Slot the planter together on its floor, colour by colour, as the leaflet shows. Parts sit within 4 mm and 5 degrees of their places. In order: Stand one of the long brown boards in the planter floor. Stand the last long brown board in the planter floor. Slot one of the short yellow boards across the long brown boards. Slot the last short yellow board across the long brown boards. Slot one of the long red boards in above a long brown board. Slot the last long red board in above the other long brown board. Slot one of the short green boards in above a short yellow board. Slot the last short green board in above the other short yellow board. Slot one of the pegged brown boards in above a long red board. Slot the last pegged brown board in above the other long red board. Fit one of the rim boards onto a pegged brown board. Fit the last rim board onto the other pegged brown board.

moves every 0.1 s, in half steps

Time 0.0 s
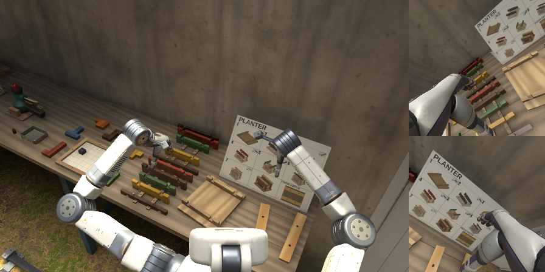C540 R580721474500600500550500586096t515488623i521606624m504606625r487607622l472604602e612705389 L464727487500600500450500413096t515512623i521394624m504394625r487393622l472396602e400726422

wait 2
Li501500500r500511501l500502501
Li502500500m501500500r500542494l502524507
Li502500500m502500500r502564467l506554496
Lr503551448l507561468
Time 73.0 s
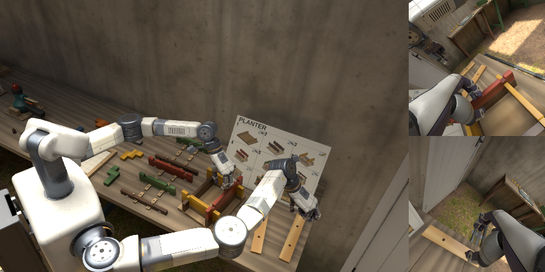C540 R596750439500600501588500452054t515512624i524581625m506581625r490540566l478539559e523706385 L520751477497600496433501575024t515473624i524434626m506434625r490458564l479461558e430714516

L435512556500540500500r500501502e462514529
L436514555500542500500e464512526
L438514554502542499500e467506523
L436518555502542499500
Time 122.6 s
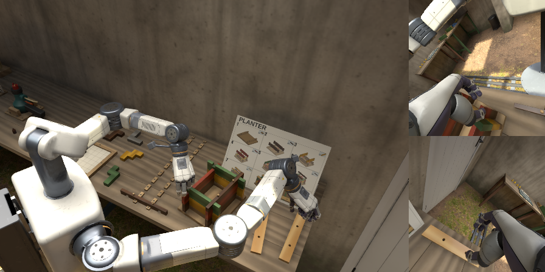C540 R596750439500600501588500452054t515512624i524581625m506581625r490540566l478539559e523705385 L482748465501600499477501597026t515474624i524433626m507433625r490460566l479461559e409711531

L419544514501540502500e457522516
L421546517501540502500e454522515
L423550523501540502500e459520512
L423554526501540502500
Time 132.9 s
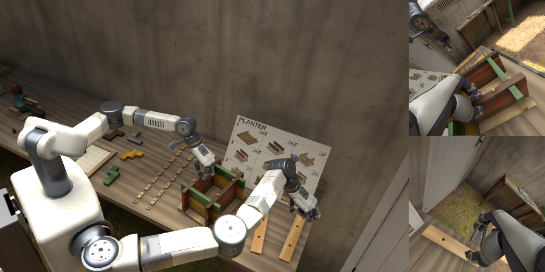C540 R595750439500600501588500452054t515512624i524581625m506581625r490540566l478539559e523705385 L504754488498600494421502562008t514467624i524444626m505443625r490457556l478458551e410709530

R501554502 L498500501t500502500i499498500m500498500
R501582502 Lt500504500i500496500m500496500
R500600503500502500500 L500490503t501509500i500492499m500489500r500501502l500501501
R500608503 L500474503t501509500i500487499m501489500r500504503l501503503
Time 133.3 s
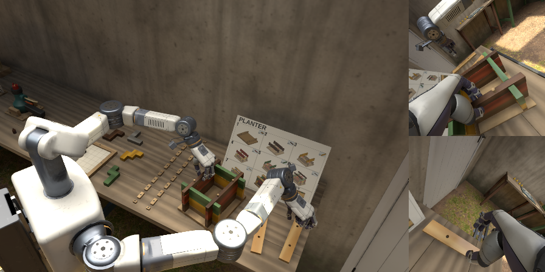C540 R596764440500600500588500452054t515512624i524581625m506581625r490540566l478539559e522712385 L504753488498600494421502562018t514472624i523439626m505438625r490457556l478459551e410709531

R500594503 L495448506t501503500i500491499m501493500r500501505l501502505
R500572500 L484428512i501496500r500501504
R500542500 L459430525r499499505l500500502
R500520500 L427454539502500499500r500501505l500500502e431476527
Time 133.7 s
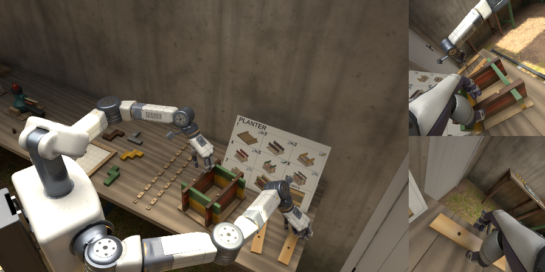C540 R596779440500600500587500451054t515512624i524581625m506581625r490540566l478539559e520719388 L501742491499600494421503562029t515475624i524431626m506431625r490459562l479461556e407704532

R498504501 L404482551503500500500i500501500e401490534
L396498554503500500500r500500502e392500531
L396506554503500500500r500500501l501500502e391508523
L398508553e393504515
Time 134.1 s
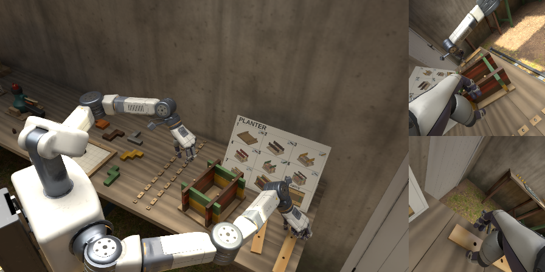C540 R595779440500600500587500451054t515512624i524581625m506581625r490540566l478539559e520720388 L482740501499600496421502561028t515475624i524432626m506431625r490460565l479461558e387703538

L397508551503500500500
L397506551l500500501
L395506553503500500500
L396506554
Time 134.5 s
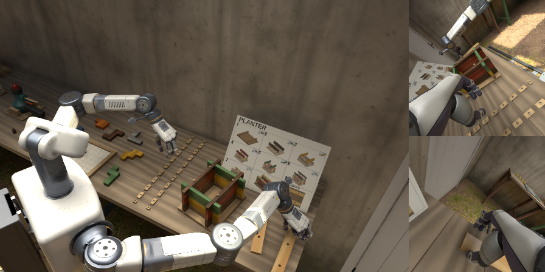C540 R596780440500600500587500451054t515512624i524581625m506581625r490540566l478539559e520720388 L462741512500600498421501561028t515475624i524432626m506431625r490460566l479461559e365704539

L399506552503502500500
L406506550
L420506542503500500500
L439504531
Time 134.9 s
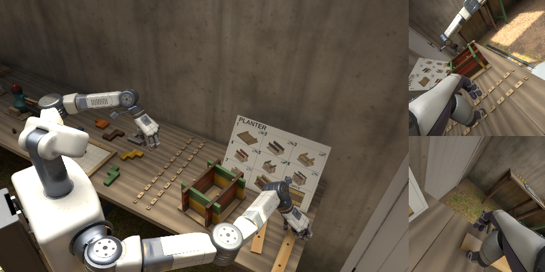C540 R596780440500600501587500451054t515512624i524581625m506581625r490540566l478539559e520720388 L443742522500600500421501562028t515475624i524432626m506431625r490460566l479461559e346705535

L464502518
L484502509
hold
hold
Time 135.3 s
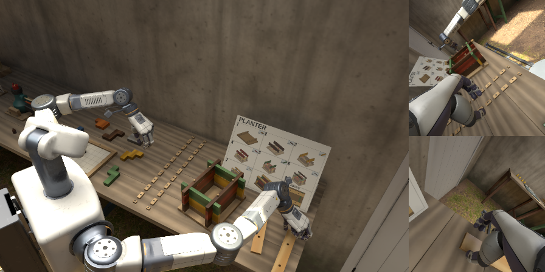C540 R596780440500600500587500451054t515512624i524581625m506581625r490540566l478539559e520720388 L438742524500600500421500562028t515475624i524432626m506431625r490460566l479461559e341705534

hold
R494494487
R484488474
R472484451e521490419
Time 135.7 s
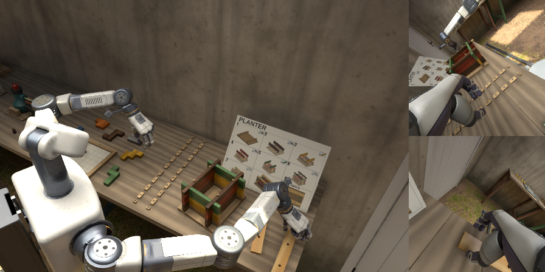C540 R594779438500600500587500451054t515512624i524581625m506581625r490540566l478539559e522720384 L438743524500600500421500562028t515475624i524432626m506431625r490460566l479461559e342705534

R460486433498498501500e519486396
R452496422e512492386
R451508424e503498394
R461514439500498500500
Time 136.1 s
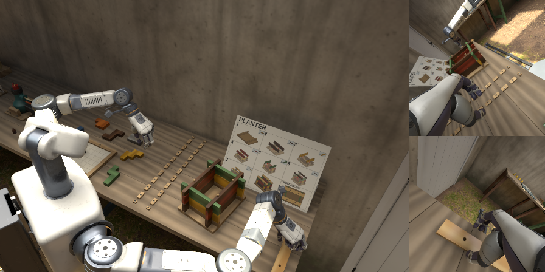C540 R586777424500600500588500452054t515512624i524581625m506581625r490540566l478539559e524718363 L439742524500600500421500562028t515475624i524432626m506431625r490460566l479461559e342705534

R475516459
R488512479
hold
R498500501
